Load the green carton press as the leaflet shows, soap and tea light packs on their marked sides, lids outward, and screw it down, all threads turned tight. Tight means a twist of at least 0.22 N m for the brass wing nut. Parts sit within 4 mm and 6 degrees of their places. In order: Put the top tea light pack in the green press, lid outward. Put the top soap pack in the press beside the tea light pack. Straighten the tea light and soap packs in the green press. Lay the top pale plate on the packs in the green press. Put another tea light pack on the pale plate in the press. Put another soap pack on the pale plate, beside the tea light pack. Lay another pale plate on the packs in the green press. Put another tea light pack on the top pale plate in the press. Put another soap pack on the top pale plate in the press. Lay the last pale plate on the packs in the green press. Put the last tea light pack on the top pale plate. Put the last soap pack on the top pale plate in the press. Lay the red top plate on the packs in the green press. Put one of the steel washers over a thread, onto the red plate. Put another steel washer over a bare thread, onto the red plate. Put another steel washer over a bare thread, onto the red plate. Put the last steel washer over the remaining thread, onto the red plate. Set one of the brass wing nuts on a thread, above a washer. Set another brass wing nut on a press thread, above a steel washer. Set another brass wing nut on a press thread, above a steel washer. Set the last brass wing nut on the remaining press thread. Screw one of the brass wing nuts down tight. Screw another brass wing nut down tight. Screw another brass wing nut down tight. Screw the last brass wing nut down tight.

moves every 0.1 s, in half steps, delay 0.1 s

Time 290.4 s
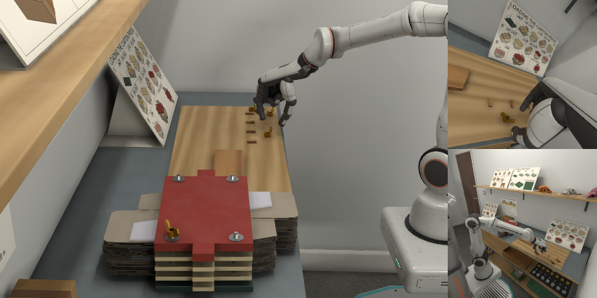C525 R539673682494600504415493553025t522534676i522599678m509562605r486557594l470555584e640579594

R497524497
R498520499500498500500t500503501i500496500
R500518498t500503501
R502516500t500501499i500497499
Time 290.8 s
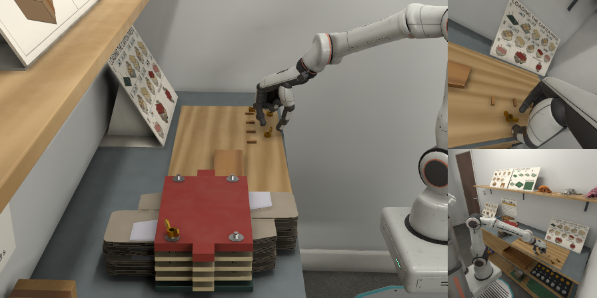C525 R538678681494600503415493552018t522538677i522593678m509562605r486557594l470555584e639579596

Rt499502500i499499500
R500502500
hold
Rt500501500
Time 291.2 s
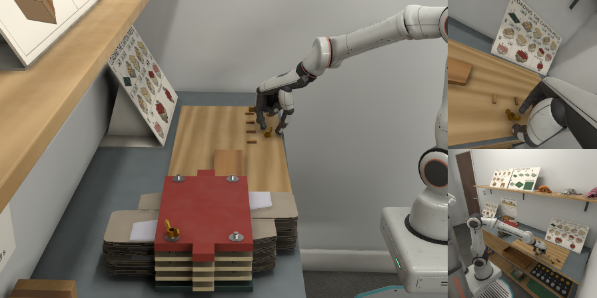C525 R538680681494600503415493552016t521540677i521592678m509562605r486557594l470555584e639579596

Rt500504500i500496500
Rt500506500i501493500
Rt500506500i501493500
Rt500506500i501493500
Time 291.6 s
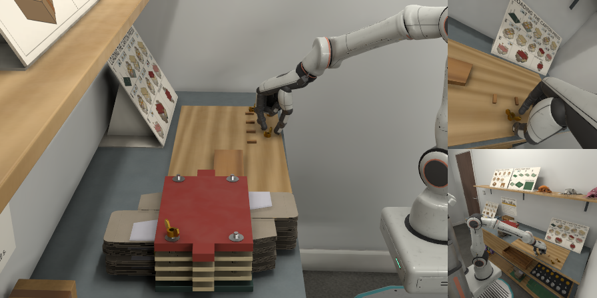C525 R538680681494600503415493552007t521546677i522586679m509562606r486557594l470555584e639579596

Rt500506500i500493500
Rt500506500i501493500
Rt500506500i501493500
Rt500506499i501493499
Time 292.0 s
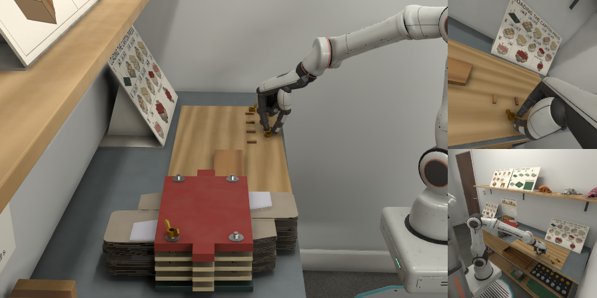C525 R538680681494600503415493552000t521553677i523578679m509562606r486557594l470555584e639579596

Rt500506499
Rt500503499
Rt500507498i501493498m500500497r500500497l500501498
Ri502492497m500499495r500500496l501500496
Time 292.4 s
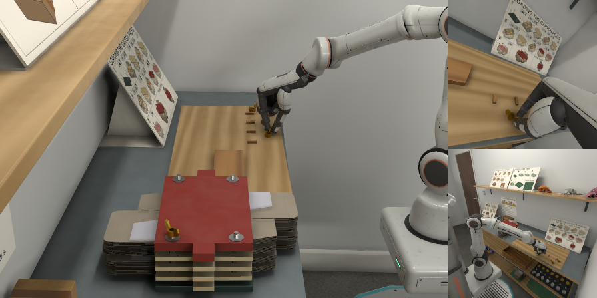C525 R538680681494600503415493552000t521555677i523576679m509562605r486557593l470555584e639579596

Rt501507498i502491498r500500496l501501496
Ri501492498m500500495r500500496l501501496
Rm500500495r500500496l501501496
R502496500m500500496r500501496l500501497
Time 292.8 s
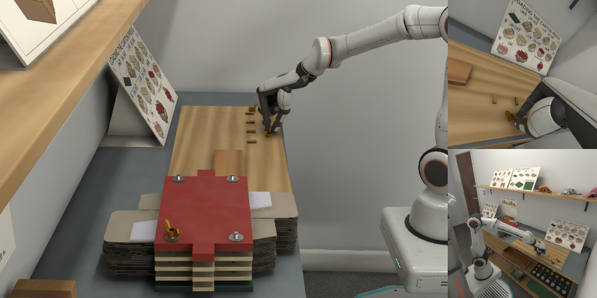C525 R538679681494600503415493552000t521554677i524574679m509561598r486557587l470557578e639579596

R502484500i501495498m500500496r500501496l500501497
R502466500
R500436500m500501497r499501497l500501498
R500412498
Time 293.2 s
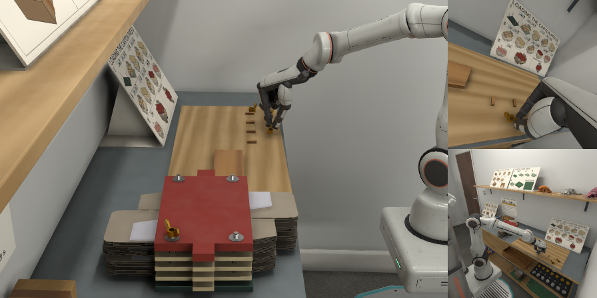C525 R538674681494600503415493552000t521552678i524572678m509561594r486558584l470558576e640579595

R500398498i500497499m500502498r499502498l500501499
R499394494
R490398478500498498500
R478414456500496498500
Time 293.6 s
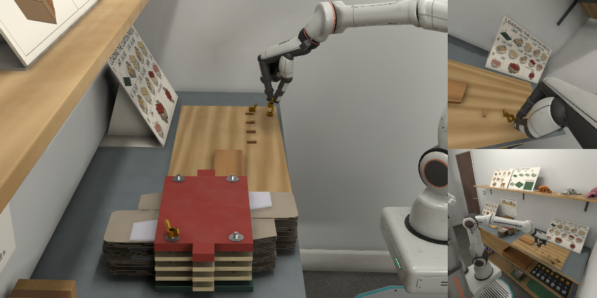C525 R537652680494600504415493552000t521552678i524572678m509563592r485560582l469559574e644579591

R464444431500494500500
R455474412500492500500
R451494403498490499500
R451498403498490500500
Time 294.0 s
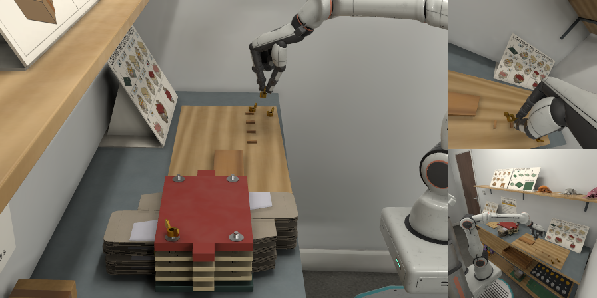C525 R529642664494600504413493548000t521552678i524572678m509564592r485560581l469559574e647579589

R451500403498490500500
R451500403498490500500
R451500403498490500500t502510497
R451500403498490500500
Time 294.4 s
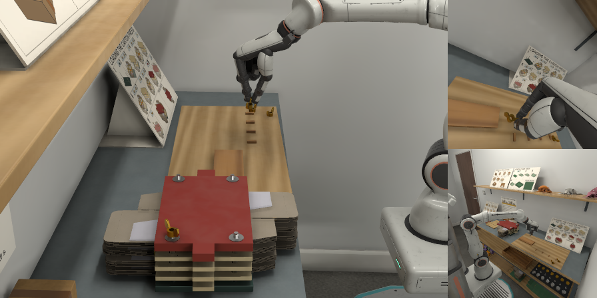C525 R517642640495600504409493541000t521552678i524572678m509564592r485560581l469559574e649579590

R451500403497490503500
R451500405497490503500
R451498405498490500500
R451498403498490500500
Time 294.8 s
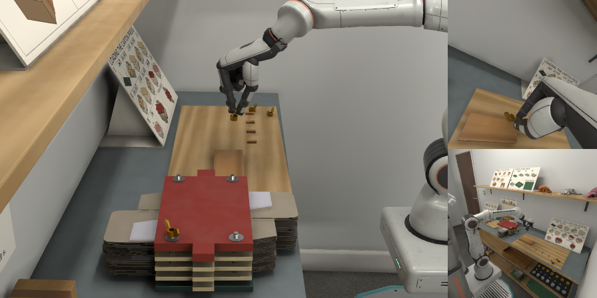C525 R506642619494600503406493534000t521552677i524572678m509564592r485560581l469559574e645579593

R450500401498490500500
R451500405498490500500
R451500405497490503500
R451498403497490503500
